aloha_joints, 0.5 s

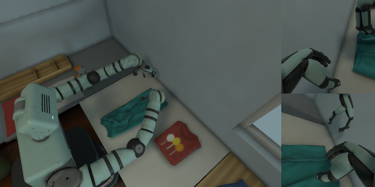R joints 89 22 -43 51 96 -78 16, 681 23 108, -12 12 -99, 69 73 0, 45, tips 12 10 105, 18 68 105, 4 68 105. L joints 86 30 -25 46 74 -85 14, 760 171 141, 4 8 -100, -88 48 1, 45, tips 13 -10 105, 18 -68 105, 4 -68 105. Torso joints 153. Base. Camera 347 -417 980, 28 49 -83, 84 -54 -3
[1.507, 0.524, -0.437, 0.801, 1.284, -1.484, 0.240, 0.56, 0.013, -0.010, 0.105, 0.018, -0.068, 0.105, 0.004, -0.068, 0.105, 1.548, 0.382, -0.756, 0.884, 1.675, -1.353, 0.279, 0.56, 0.012, 0.010, 0.105, 0.018, 0.068, 0.105, 0.004, 0.068, 0.105, 0.153, 0.000, 0.000, 0.000]

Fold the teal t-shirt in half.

[1.515, 0.486, -0.467, 0.804, 1.181, -1.467, 0.513, 0.57, 0.013, -0.010, 0.105, 0.018, -0.069, 0.105, 0.004, -0.068, 0.105, 1.564, 0.412, -0.768, 0.852, 1.560, -1.258, 0.551, 0.56, 0.013, 0.010, 0.105, 0.018, 0.068, 0.105, 0.004, 0.069, 0.105, 0.153, 0.000, 0.000, 0.000]
